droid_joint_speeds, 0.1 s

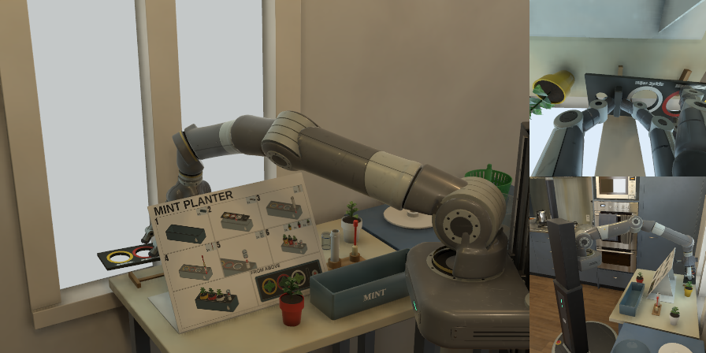R joints 24 73 -39 48 20 67 -101, 663 -521 93, 10 -18 -98, 88 48 0, 6, tips 0 -17 175, 30 108 170, 0 13 177, -30 105 172. Torso joints 824. Base. Camera 407 1479 1060, 2 -93 -37, -100 -2 -1

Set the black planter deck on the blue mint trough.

[0.04, -0.13, -0.28, -0.20, -0.01, 0.48, -0.22, 1.00, 0.000, 0.000, 0.000, 0.000, -0.033, 0.017, 0.000, 0.000, 0.000, 0.000, -0.011, 0.006, 0.001, 0.000, 0.000, 0.00]
